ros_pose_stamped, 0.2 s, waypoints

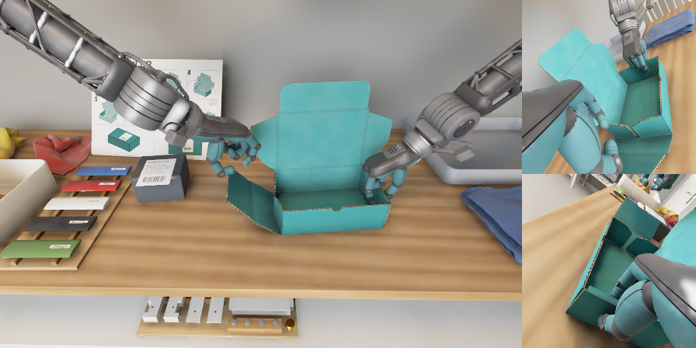R -62 -157 45, -1 1 -100, 11 99 1, 0, tips 15 36 123, 16 54 123, 7 46 59, -10 43 56. L -66 151 150, 10 -17 -98, -48 86 -19, 9, tips 17 -30 106, 18 -64 108, 7 -44 74, -10 -41 66. Base. Camera -566 145 471, 83 -6 -55, -8 -100 -1
right_pose: {position: {x: -0.0616, y: -0.1570, z: 0.0453}, orientation: {x: -0.057, y: -0.998, z: -0.006, w: 0.003}}
right_gripper: {position: 0.0000}
right_thumb: {thumb_x: 0.0147, thumb_y: 0.0359, thumb_z: 0.1231}
right_index: {index_x: 0.0165, index_y: 0.0544, index_z: 0.1232}
right_middle: {middle_x: 0.0066, middle_y: 0.0456, middle_z: 0.0595}
right_ring: {ring_x: -0.0099, ring_y: 0.0434, ring_z: 0.0561}
left_pose: {position: {x: -0.0663, y: 0.1512, z: 0.1504}, orientation: {x: -0.251, y: 0.963, z: -0.094, w: 0.026}}
left_gripper: {position: 0.0090}
left_thumb: {thumb_x: 0.0174, thumb_y: -0.0299, thumb_z: 0.1062}
left_index: {index_x: 0.0176, index_y: -0.0640, index_z: 0.1078}
left_middle: {middle_x: 0.0065, middle_y: -0.0436, middle_z: 0.0742}
left_ring: {ring_x: -0.0100, ring_y: -0.0407, ring_z: 0.0658}
base: {forward: 0.0000, left: 0.0000, turn_left: 0.000}

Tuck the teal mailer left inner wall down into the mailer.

right_pose: {position: {x: -0.0624, y: -0.1597, z: 0.0342}, orientation: {x: -0.057, y: -0.998, z: -0.001, w: 0.004}}
right_thumb: {thumb_x: 0.0169, thumb_y: 0.0542, thumb_z: 0.1163}
right_index: {index_x: 0.0184, index_y: 0.0414, index_z: 0.1180}
right_middle: {middle_x: 0.0064, middle_y: 0.0453, middle_z: 0.0635}
right_ring: {ring_x: -0.0099, ring_y: 0.0434, ring_z: 0.0560}
left_pose: {position: {x: -0.0806, y: 0.1774, z: 0.1526}, orientation: {x: -0.317, y: 0.941, z: -0.113, w: 0.039}}
left_thumb: {thumb_x: 0.0176, thumb_y: -0.0295, thumb_z: 0.1062}
left_index: {index_x: 0.0173, index_y: -0.0644, index_z: 0.1078}
left_middle: {middle_x: 0.0065, middle_y: -0.0436, middle_z: 0.0741}
left_ring: {ring_x: -0.0100, ring_y: -0.0407, ring_z: 0.0659}
base: {forward: 0.0000, left: -0.0001, turn_left: 0.000}
